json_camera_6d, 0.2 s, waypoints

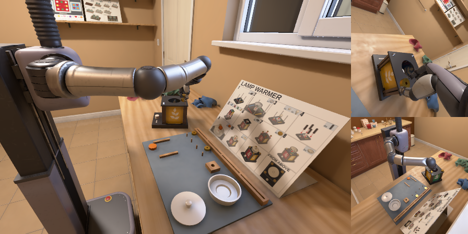R 41 -89 787, -3 89 46, -53 -40 75, 9, tips 14 24 104, 13 54 105, 5 37 54, -8 35 48. Base. Camera 458, 2 -88 -47
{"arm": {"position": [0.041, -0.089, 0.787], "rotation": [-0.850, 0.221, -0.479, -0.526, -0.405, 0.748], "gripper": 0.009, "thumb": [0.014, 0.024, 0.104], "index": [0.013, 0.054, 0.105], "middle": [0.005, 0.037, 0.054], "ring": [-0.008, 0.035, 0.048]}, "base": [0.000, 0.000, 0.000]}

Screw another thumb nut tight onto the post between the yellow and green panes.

{"arm": {"position": [0.050, -0.099, 0.799], "rotation": [-0.901, 0.184, -0.393, -0.433, -0.423, 0.796], "gripper": 0.000, "thumb": [0.015, 0.044, 0.097], "index": [0.016, 0.036, 0.098], "middle": [0.005, 0.037, 0.053], "ring": [-0.009, 0.035, 0.048]}, "base": [0.000, 0.000, 0.000]}
